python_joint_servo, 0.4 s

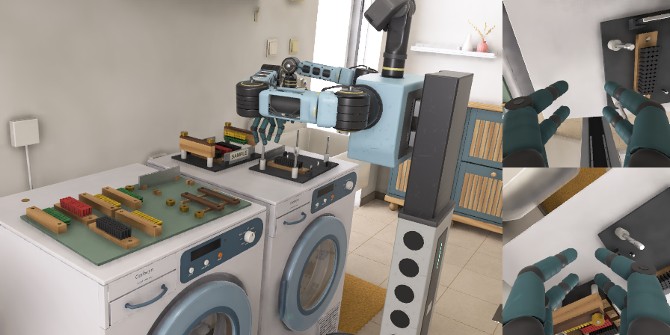R joints 90 44 -83 58 -94 96 48, 590 -371 994, 0 1 -100, -83 56 0, 20, tips 19 -18 131, 19 18 131, -19 18 131, -19 -18 131. L joints 88 13 -83 86 -92 97 -27, 462 -19 997, 0 1 -100, -17 -99 -1, 42, tips 18 29 131, 19 -29 131, -19 -30 131, -19 30 131. Torso joints 700. Base. Camera -406 1391 1420, 52 -80 -30, -82 -56 6
right.servo_j([1.567, 0.773, -1.445, 1.021, -1.640, 1.672, 0.837])
right.gripper.move(0.020)
right.move_thumb(0.019, -0.018, 0.131)
right.move_index(0.019, 0.018, 0.131)
right.move_middle(-0.019, 0.018, 0.131)
right.move_ring(-0.019, -0.018, 0.131)
left.servo_j([1.540, 0.229, -1.441, 1.506, -1.609, 1.691, -0.465])
left.gripper.move(0.042)
left.move_thumb(0.018, 0.029, 0.131)
left.move_index(0.019, -0.029, 0.131)
left.move_middle(-0.019, -0.030, 0.131)
left.move_ring(-0.019, 0.030, 0.131)
torso.move(0.700)
base.move(0.000, 0.000, 0.000)

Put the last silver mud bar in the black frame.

right.servo_j([1.565, 0.785, -1.444, 1.023, -1.638, 1.669, 0.827])
right.move_middle(-0.019, 0.018, 0.132)
left.servo_j([1.543, 0.211, -1.442, 1.496, -1.609, 1.694, -0.457])
left.move_middle(-0.019, -0.030, 0.132)
base.move(-0.006, 0.100, 0.148)
